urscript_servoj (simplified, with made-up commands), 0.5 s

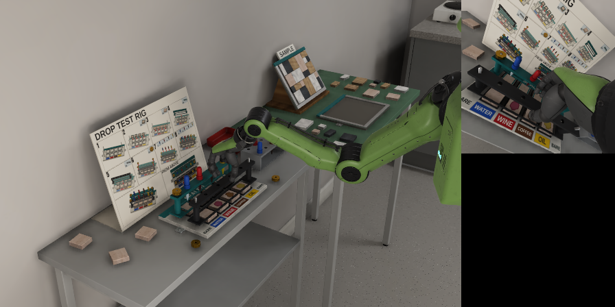R joints 37 15 78 -82 21, 658 -316 100, 0 0 -100, 89 -45 0, 40, tips 15 19 124, 23 75 125, 6 75 125, -10 40 66. Torso joints 769. Base. Camera 442 1161 972, 12 -87 -47, -99 -13 0
servoj([0.6501, 0.2696, 1.3689, -1.4252, 0.3653])
rq_move(147)
set_thumb([0.015, 0.019, 0.124])
set_index([0.023, 0.075, 0.125])
set_middle([0.006, 0.075, 0.125])
set_ring([-0.010, 0.040, 0.066])
set_torso([0.769])
set_base([0.000, 0.000, 0.0000])

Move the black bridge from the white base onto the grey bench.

servoj([0.6319, 0.2695, 1.3335, -1.3678, 0.3704])
rq_move(148)
set_thumb([0.015, 0.020, 0.124])
set_index([0.023, 0.074, 0.125])
set_ring([-0.010, 0.041, 0.066])
set_base([0.000, 0.000, 0.0004])
